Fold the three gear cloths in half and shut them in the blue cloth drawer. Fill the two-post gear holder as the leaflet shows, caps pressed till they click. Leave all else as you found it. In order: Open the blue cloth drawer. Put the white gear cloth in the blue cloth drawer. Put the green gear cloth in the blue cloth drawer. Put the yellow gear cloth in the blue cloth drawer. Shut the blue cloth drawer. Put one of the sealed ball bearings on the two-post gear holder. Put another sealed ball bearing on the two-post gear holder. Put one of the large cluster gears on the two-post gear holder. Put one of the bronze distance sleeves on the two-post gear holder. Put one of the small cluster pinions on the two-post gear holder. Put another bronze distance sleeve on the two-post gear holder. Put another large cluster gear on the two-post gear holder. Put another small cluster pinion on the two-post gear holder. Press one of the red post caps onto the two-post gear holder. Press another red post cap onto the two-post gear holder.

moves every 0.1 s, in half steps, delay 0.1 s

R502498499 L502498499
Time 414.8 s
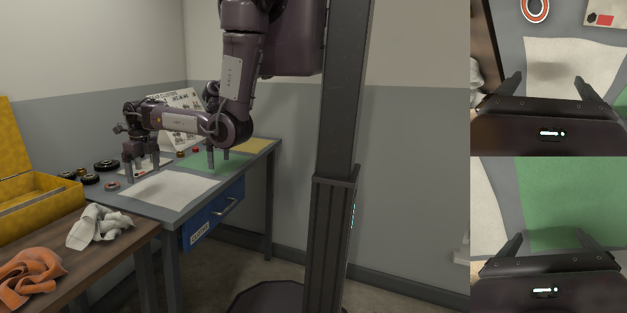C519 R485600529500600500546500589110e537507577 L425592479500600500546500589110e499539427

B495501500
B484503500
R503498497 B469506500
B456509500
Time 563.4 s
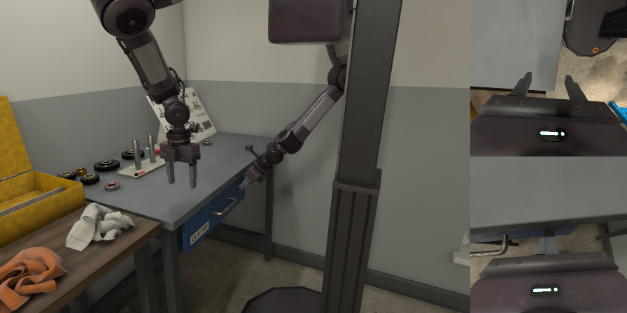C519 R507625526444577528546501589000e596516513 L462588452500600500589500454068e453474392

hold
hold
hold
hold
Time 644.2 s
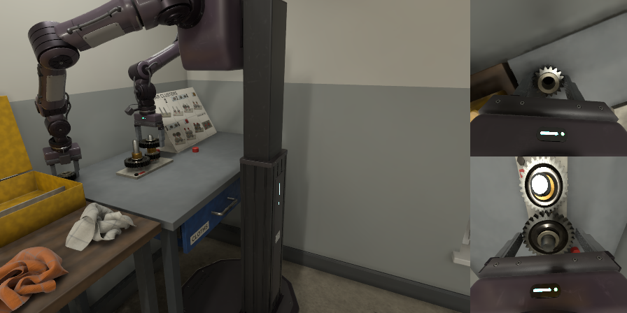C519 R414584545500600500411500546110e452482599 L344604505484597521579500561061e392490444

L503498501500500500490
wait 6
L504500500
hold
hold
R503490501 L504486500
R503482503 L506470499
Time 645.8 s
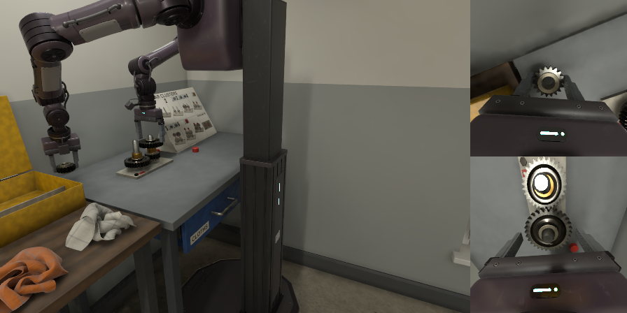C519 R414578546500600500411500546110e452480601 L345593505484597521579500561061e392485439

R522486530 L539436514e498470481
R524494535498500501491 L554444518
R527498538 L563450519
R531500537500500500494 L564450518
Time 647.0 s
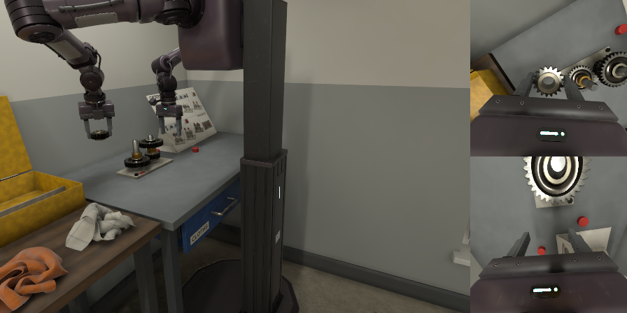C519 R432579567500600500411500546079e470476619 L377566515487597522587501549061e392475430

R535508531 L537498515500528500500
R533508531500500500494 L536496513500526500500
R532508530 L539496514500526500500
R532508530501500502495 L539498514500528500500
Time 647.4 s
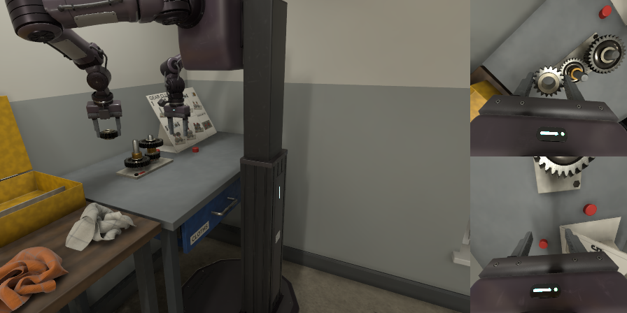C519 R439581574500600499411500546067e478476624 L384567519492597524595501530061e392474431

R532510530 L536498513500528500500
R532512530500500500496 L536496513500528500500
R531514530e526494510 L538496512500528500500
R530516529500500500497 L536496513500526500500
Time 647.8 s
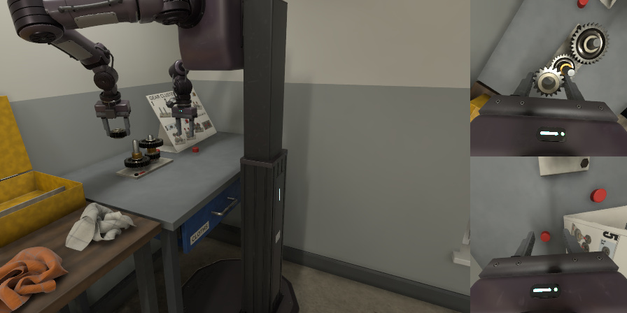C519 R446584580500600500411500546058e487476628 L392567522497597526600501508061e391475433

R527520527 L535496511500526500500
R526522526 L535496511500526500500
R523520523 L535500511500522500500
R520516520500500500497 L531502511500514500500
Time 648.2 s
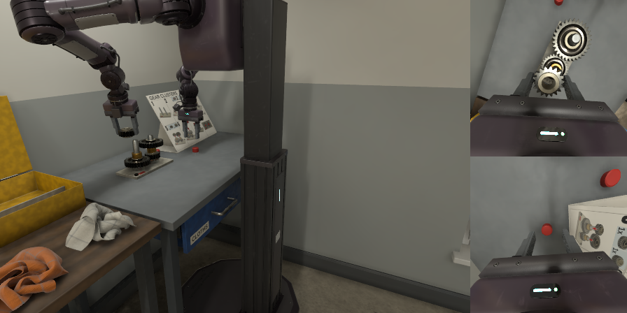C519 R451589586500600500411500546055e493476630 L400567525502597525599500489061e390476437

R514512513 L526504509500506500500e495502519
R510508509 L522506506e496500515
L514502503
hold
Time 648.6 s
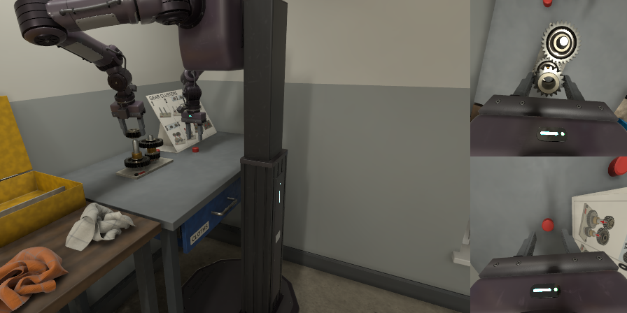C519 R454591589500600499411500546052e497476631 L405568527504597525599500484061e389476440

hold
hold
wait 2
R501498497 L498498496
R500498496
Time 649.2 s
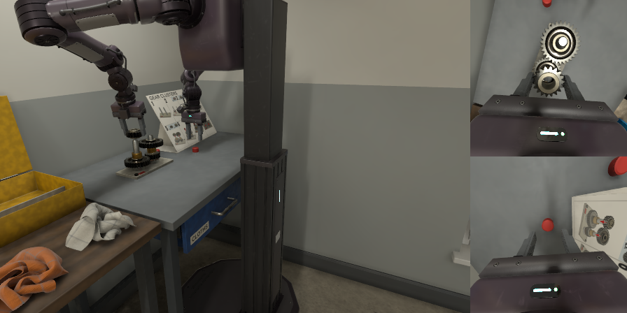C519 R454591589500600499411500546052e497476631 L405568527504597525599500484061e389476440

hold
hold
hold
L502498499500502500500
hold
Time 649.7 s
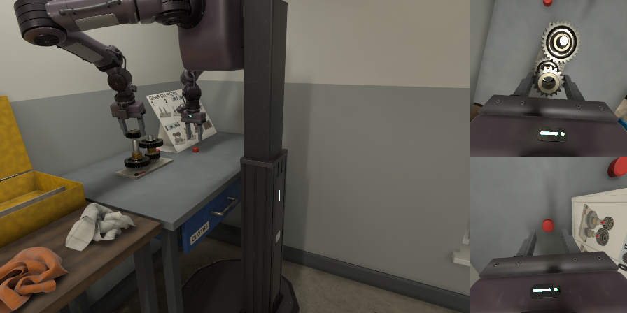C519 R453591589500600500411500546052e496476631 L405569526504597525599500484061e389476440

L502502499502500499500
L501504497
L501504497
L502506499500502500500
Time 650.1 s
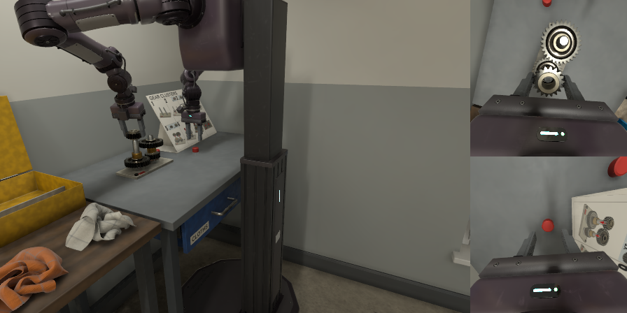C519 R453591589500600499411500546052e496476631 L405570527504597526599500484061e389477440

L502508499
L504506498
L501506497
L501506497
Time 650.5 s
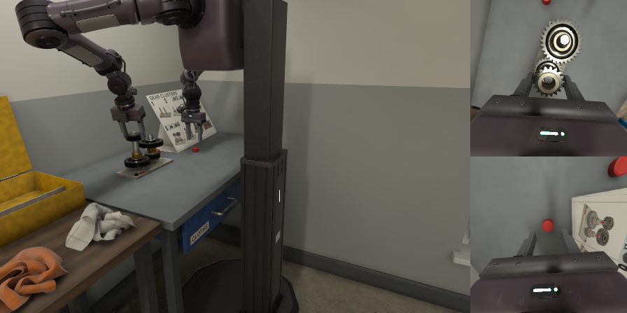C519 R453591589500600499411500546052e496476631 L405572527505597526599500483061e389478440

L501508497
L501508497
L501506497
L501504497
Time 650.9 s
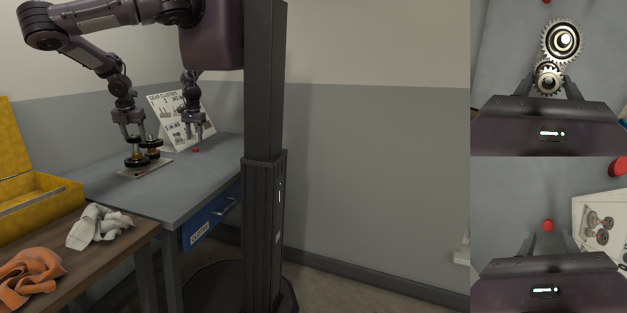C519 R453591589500600499411500546052e496476631 L405574527505597526599500483061e390479440

L501502497
L501502497
hold
hold
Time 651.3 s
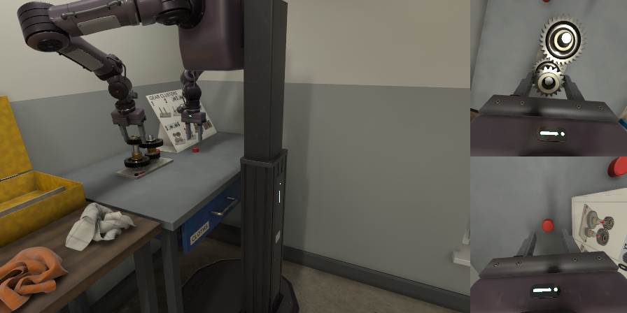C519 R453591589500600499411500546052e496476631 L405575527505597526599500483061e390480441

hold
R502508499 L501502497
R501520497 L501508497
R501530497 L501512497
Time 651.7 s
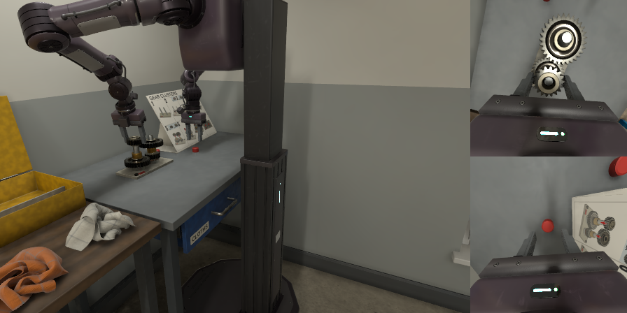C519 R453593589500600499411500546052e496476631 L405576527505597526599500483061e390480441

R501536497 L501516497
R501538497 L501518497
R503538497502500499500 L501516497
R503530497 L501512497
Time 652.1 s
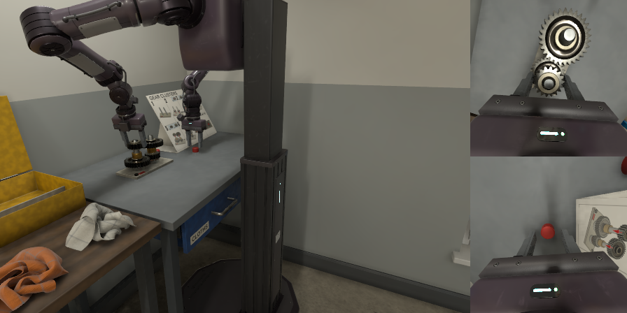C519 R453601589500600500411500546052e494481629 L405580527505597526599500483061e390482441

R501520497 L501508497
R502510499
hold
hold
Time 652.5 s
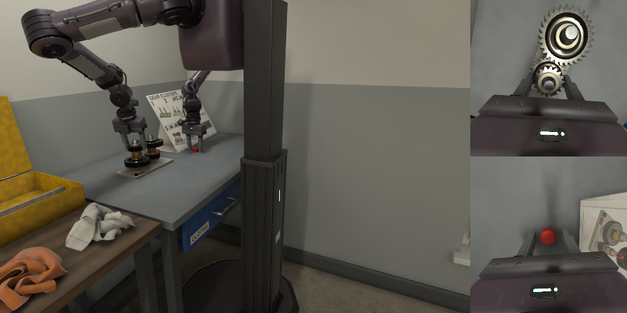C519 R453605589500600500411500546052e492484628 L405582527505597526599500483061e390483442

hold
L501498497
hold
L501500497
L501504497
L501504497
L501504497
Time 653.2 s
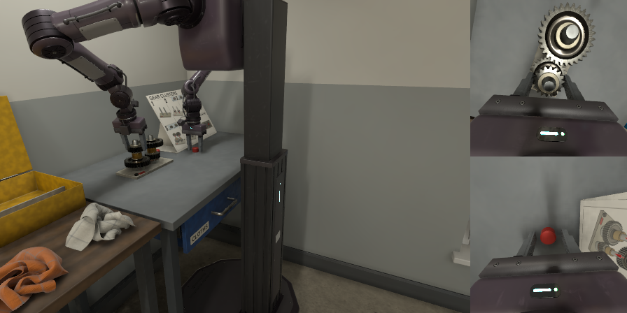C519 R453605589500600500411500546052e492484628 L405583527505597526599500483061e390484442

L501504497
L501496497
hold
hold
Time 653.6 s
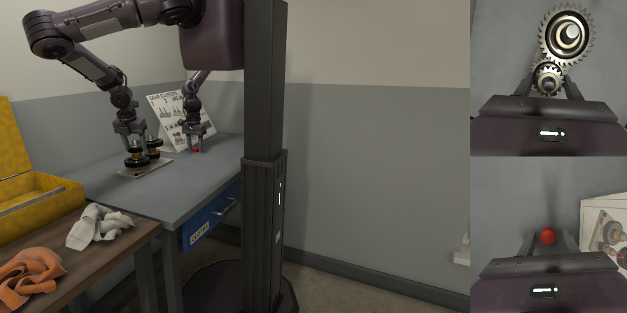C519 R453605589500600500411500546052e492484628 L405583527505597526599500483061e390484442

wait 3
R502498499500500500460 L501498497500500500514
R502498499500500500460
R501498497500500500460
R501500497500500500460
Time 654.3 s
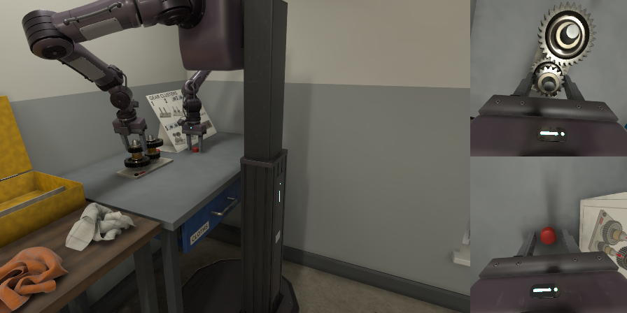C519 R453605589500600500411500546046e492484628 L405583527505597526599500483061e390484442

R501500497500500500468
L504500498
hold
L502500499
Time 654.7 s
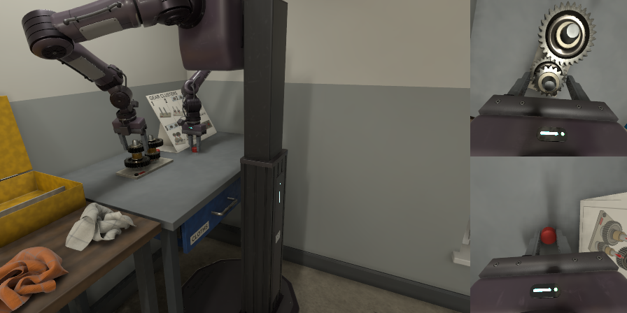C519 R453605589500600500411500546030e492484628 L405583527505597526599500483075e390484442

hold
hold
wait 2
L501486497
L501470497
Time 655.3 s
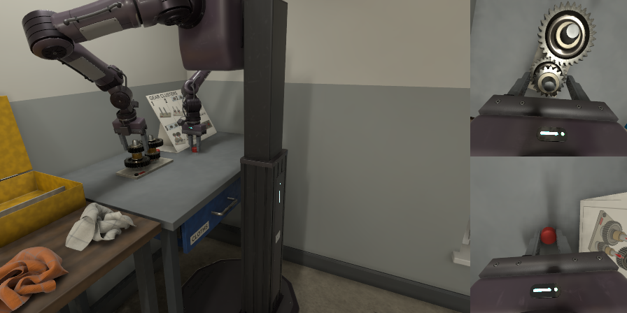C519 R453605589501600500411500546030e492484628 L405583527505597525599500483075e390484442

L501454497501498502500
L502446499501498502497
L500446509500502500500
L499452522500508500500
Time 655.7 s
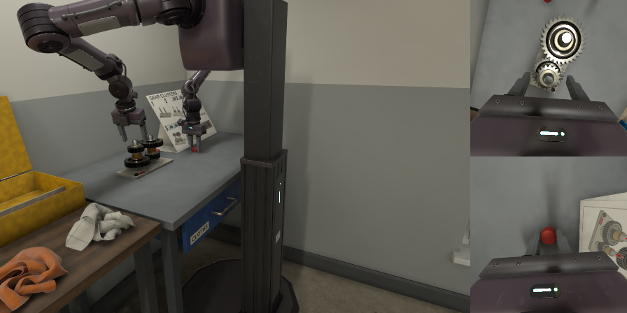C519 R453605588500600500411500546030e492484628 L404573527504596526599501484075e390480440

L500472546500514500500
L500492565502518499491e487496566
L500502574502520499500
L498502575502522499496
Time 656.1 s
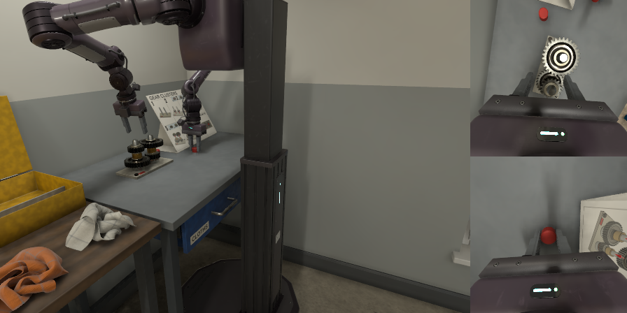C519 R453605588501600500411501546030e492484628 L404568538507596526596500473063e388478448

L499500572504522498500
L499502572504522500497
L502512569503516501500
L506522565500510500500
